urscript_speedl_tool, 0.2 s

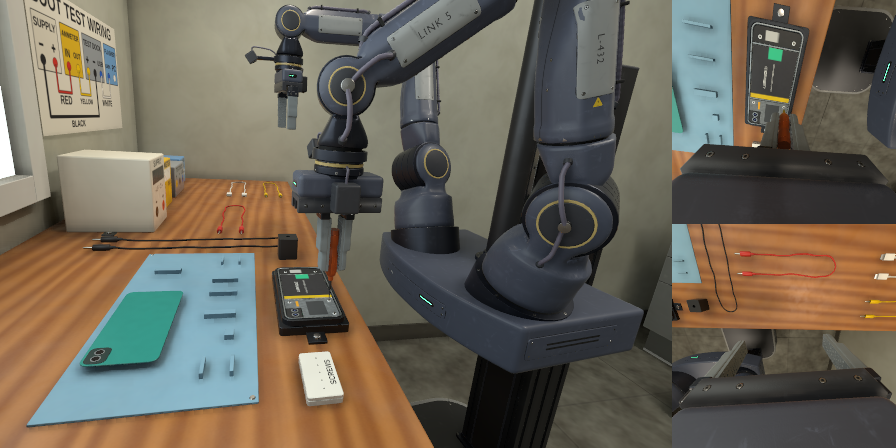R -123 15 942, 0 100 0, -32 0 95, 110. L 8 185 471, 0 100 0, 95 0 30, 14. Camera 1085, 2 27 96, 100 -7 0

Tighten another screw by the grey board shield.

speedl(in_tool([0.000, 0.000, 0.000, 0.00, 0.00, 0.00]), a=5) # right
rq_move(0) # right
speedl(in_tool([-0.003, 0.004, 0.003, 0.01, -0.01, 2.26]), a=5) # left
rq_move(254) # left
